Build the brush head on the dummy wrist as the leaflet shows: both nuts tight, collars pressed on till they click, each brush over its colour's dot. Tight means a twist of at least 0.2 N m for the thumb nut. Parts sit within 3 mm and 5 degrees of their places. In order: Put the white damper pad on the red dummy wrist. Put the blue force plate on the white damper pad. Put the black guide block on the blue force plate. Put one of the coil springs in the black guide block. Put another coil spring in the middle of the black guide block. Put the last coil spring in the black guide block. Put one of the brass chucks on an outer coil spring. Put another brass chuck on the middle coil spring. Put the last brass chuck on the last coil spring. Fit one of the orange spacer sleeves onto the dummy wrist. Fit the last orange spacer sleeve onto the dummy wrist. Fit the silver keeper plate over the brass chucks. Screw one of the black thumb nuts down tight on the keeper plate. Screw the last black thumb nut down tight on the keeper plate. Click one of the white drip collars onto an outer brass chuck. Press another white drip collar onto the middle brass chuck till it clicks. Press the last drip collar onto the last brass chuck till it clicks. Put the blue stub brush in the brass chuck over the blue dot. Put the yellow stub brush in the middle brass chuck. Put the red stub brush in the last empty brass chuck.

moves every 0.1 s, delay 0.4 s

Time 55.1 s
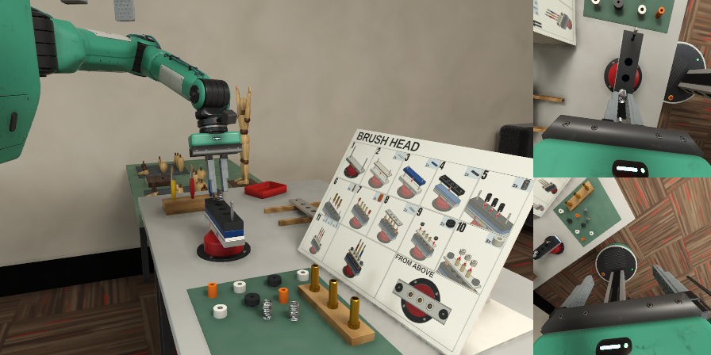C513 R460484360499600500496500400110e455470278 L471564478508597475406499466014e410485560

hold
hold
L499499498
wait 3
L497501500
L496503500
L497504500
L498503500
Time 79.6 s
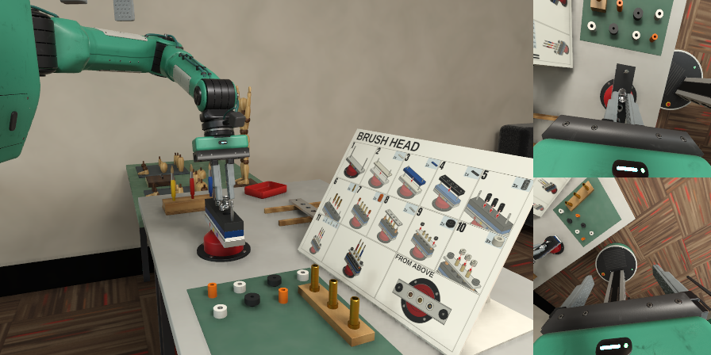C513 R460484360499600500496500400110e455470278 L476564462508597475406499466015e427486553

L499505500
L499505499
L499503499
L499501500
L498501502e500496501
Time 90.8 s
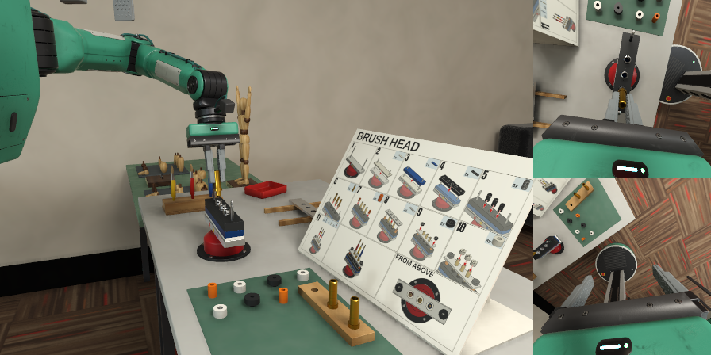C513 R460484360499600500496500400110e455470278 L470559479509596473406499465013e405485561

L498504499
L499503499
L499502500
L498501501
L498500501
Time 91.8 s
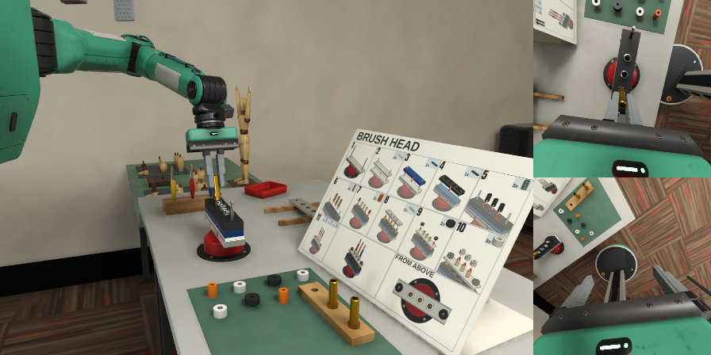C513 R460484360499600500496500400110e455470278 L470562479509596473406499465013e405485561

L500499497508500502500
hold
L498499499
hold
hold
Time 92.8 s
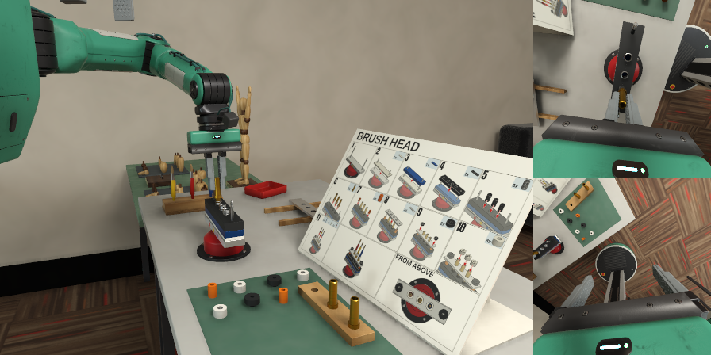C513 R460484360499600500496500400110e455470278 L470562478503600491406499465013e418485557

L500504498505500502500e516497493
L500503497506500502500
L500502497505500502500
L499501498503500501500
L499501498
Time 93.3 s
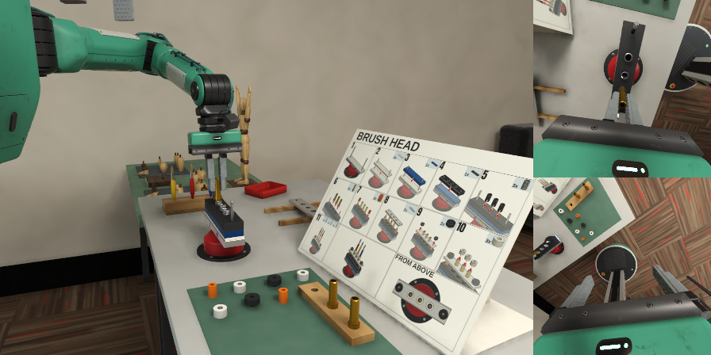C513 R459484360499600500496500400110e455470278 L470563478502600493406499465013e419484557

hold
hold
L499501499499500500515
hold
hold
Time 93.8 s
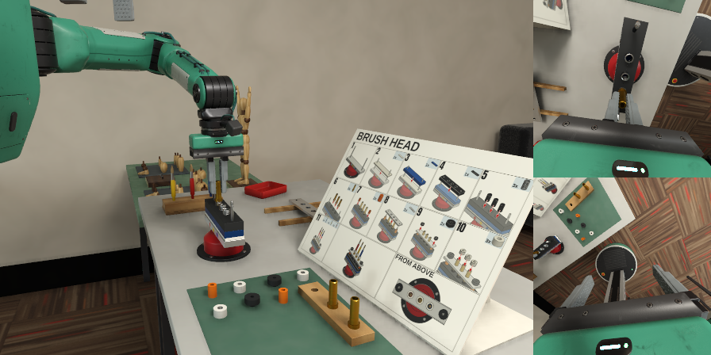C513 R459484360499600500496500400110e455470278 L471564477499600500406499465013e425484554

hold
hold
hold
hold
hold
hold
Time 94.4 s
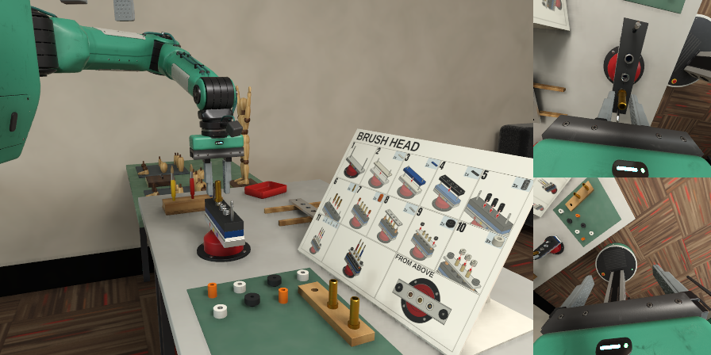C513 R460484360499600500496500400110e455470278 L471565477499600499406499465028e425484554

hold
L499486499
L501473496
L508467485
L517468472
L525479462e544488473
L530493456e551491464
L531504455
L530509455
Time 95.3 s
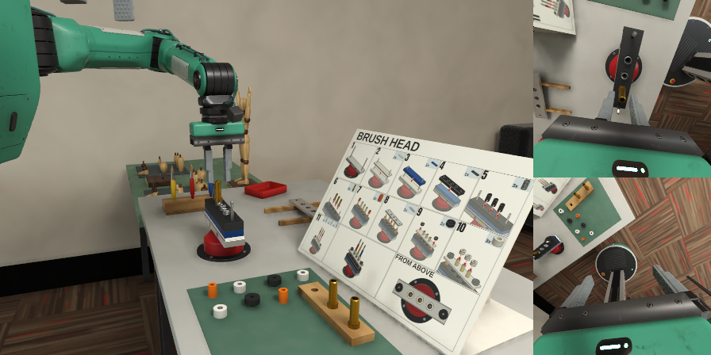C513 R459484360499600500496500400110e455470278 L472556475499600499406499465028e426482553

L530512455500500499500
L530513456
L530515456e534507456
L531515456e532509453
L531515456e528509452
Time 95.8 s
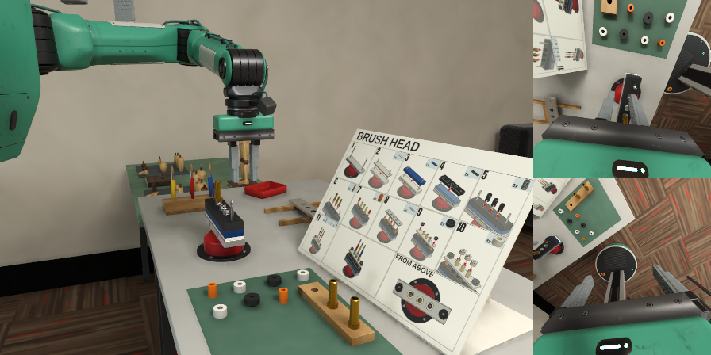C513 R460484360499600500496500400110e455470278 L489553453498600499406498465028e451479536

L530516456
L529517457
L529518458
L529520460
L526523463
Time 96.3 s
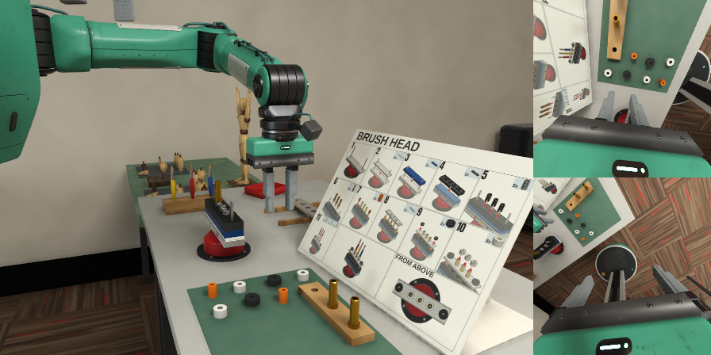C513 R460484360499600500496500400110e455470278 L506561430499600500406499465028e469483512

L518522475
L510519487e504511476
L504512496500500499500e501506489
L501504500
hold
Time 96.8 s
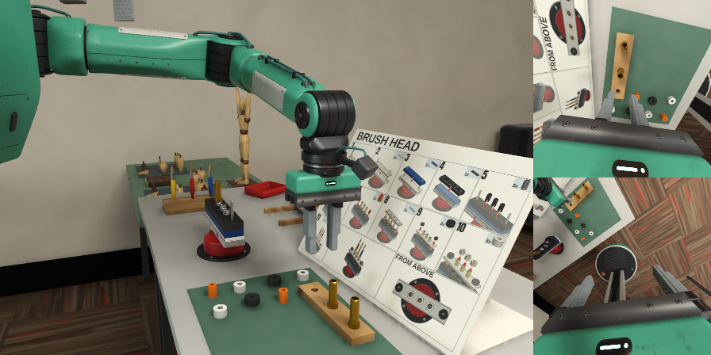C513 R460484360499600500496500400110e455470278 L523573406499600500406499465028e479494483

hold
hold
hold
hold
hold
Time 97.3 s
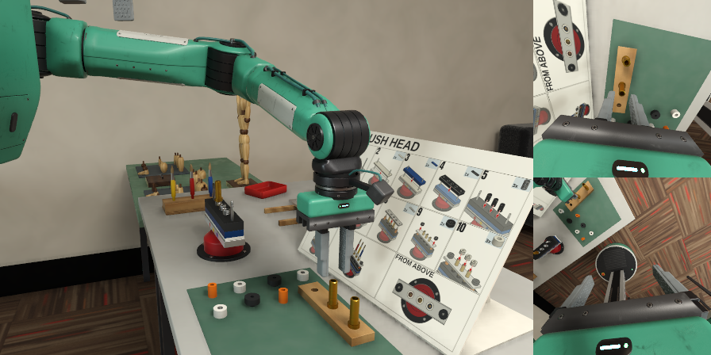C513 R460484360499600500496500400110e455470278 L525577404499600500406500465028e479495481

hold
L499499502
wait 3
L499507501
L499515501
L499519501
L499518501
L499514501
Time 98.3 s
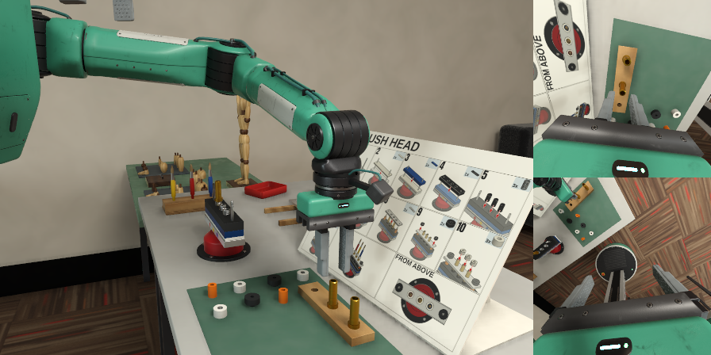C513 R460484360499600500496500400110e455470278 L525577404500600500406500465028e479496481

L499510500
L499505500
hold
hold
L499499501500500500472
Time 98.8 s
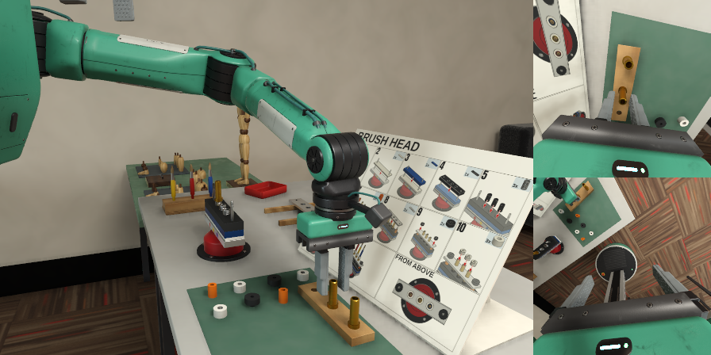C513 R460484360499600500496500400110e455470278 L525586405499600500406499465028e479500480

hold
hold
hold
hold
hold
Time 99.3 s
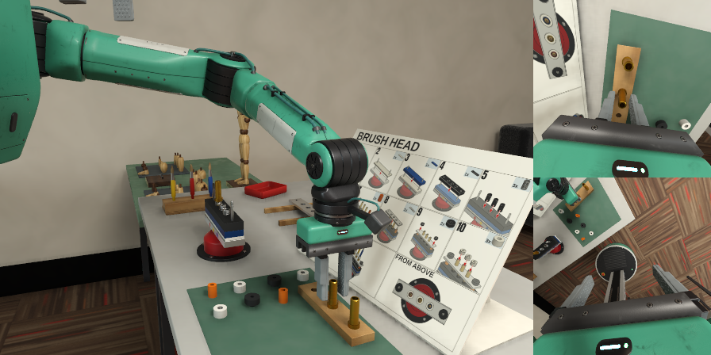C513 R460484360499600500496500400110e455470278 L525588404499600500406499465013e479501479

L499488501
L499476502499500500500e502485504
L496464505498500499500
L491459510497500499500
L484459519496500499500
L479462528496500499500
L475469534496500499500
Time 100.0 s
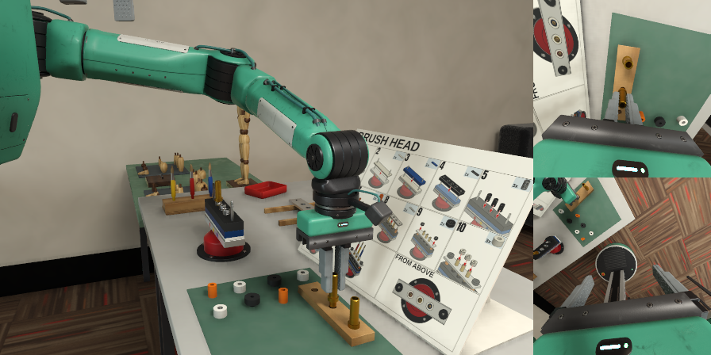C513 R460484360499600500496500400110e455470278 L525581405500600499406499465013e479495483

L472475537496500499500e483486546
L470480539497500499500e479487548
L469484541497500500500e475492548
L469487541496500500500e471497548
L469487542496500499500e467496547
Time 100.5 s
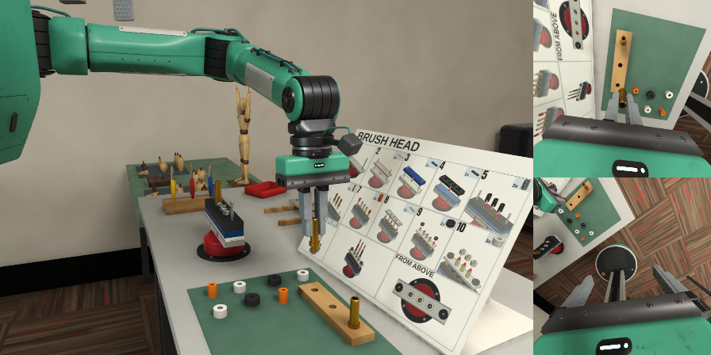C513 R460484360499600500496500400110e455470278 L516563415503600493406500465013e474488501

L469488542496500499500e464498545
L469488541496500499500e459498545
L468489542497500500500e456498543
L468491541497500500500e453500540
L469494541496500499500e449502537
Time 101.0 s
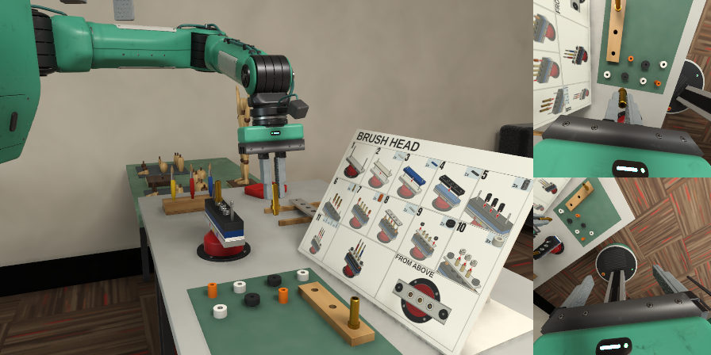C513 R460484360499600500496500400110e455470277 L500555436505599486406500465013e459483527

L469498541496500499500e446502533
L471508538497500499500
L475518532497500499500
L484521520
L494519508499500500500
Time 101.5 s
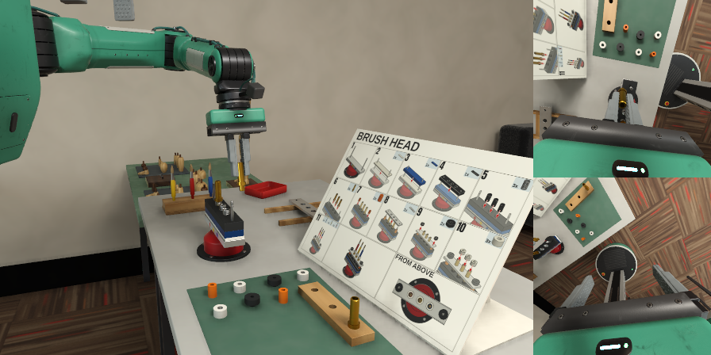C513 R460484360499600500496500400110e455470278 L484549458507597479406499465013e433482549

L499512501
L499505499
hold
hold
hold
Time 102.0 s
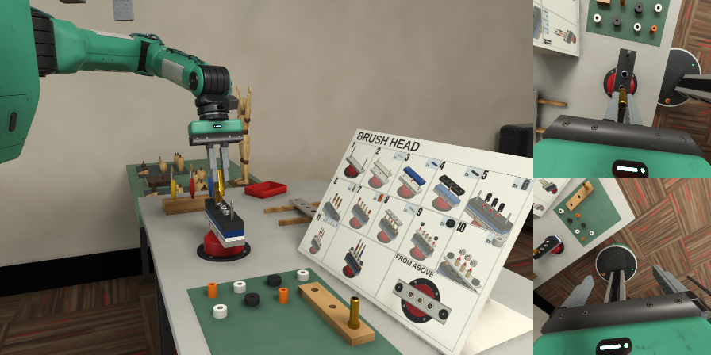C513 R460484360499600500496500400110e455470278 L473558472509596474406499465013e414486558

hold
hold
hold
L499499499
L499499498
